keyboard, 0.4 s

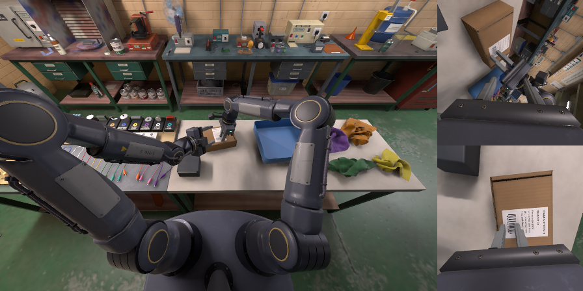R 20 619 503, -20 98 -5, -23 0 97, 20. L -35 505 424, 56 42 71, -14 -80 59, 60. Base. Head 0 54. Camera 689, 0 81 59, 100 0 0

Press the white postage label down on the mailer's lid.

R> a3 r20 w11
